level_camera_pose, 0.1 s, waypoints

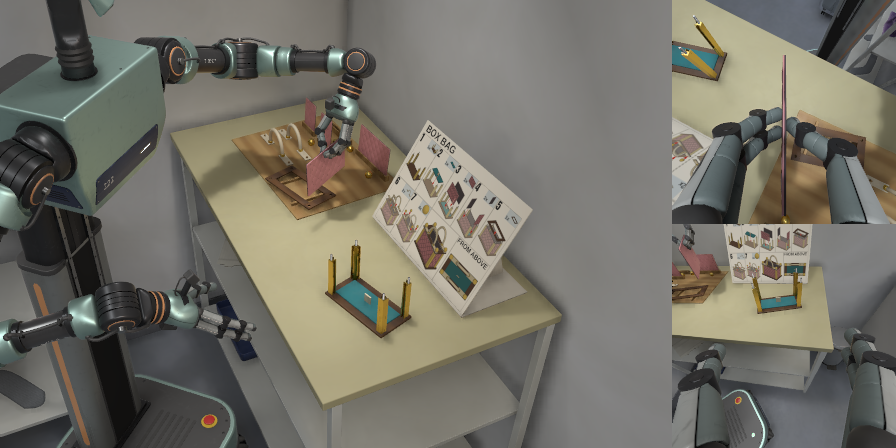R -199 1035 1036, 71 50 49, 57 0 -82, 126, tips 0 -75 146, 12 74 147, -12 74 147. L -11 1039 1609, -34 84 -43, -78 0 62, 0, tips 0 9 145, 12 -8 146, -12 -8 147. Base. Camera 1251, 1 62 78, 100 -1 0
R450759509571550549557500418126t500500500i500500500m500500500 L497760652466584457422500562000t500500500i500500500m500500500 B500500500

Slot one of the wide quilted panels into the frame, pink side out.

R450758510 L497760653466584457422500562001t500496499i500504499m500504498 B526475510
